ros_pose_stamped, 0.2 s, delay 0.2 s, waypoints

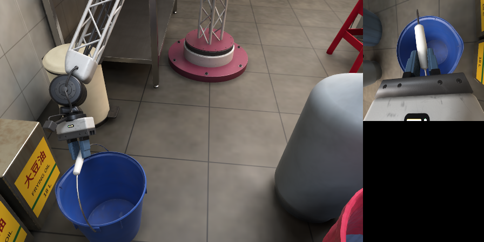R 1154 598 385, 27 63 -72, 76 -60 -24, 20. Camera 1280 1175 1028, -49 -54 -69, -76 64 3
pose: {position: {x: 1.1542, y: 0.5978, z: 0.3853}, orientation: {x: -0.853, y: -0.366, z: -0.269, w: 0.257}}
gripper: {position: 0.0200}

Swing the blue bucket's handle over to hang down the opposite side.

pose: {position: {x: 1.1631, y: 0.5902, z: 0.3783}, orientation: {x: -0.854, y: -0.363, z: -0.266, w: 0.261}}
gripper: {position: 0.0189}
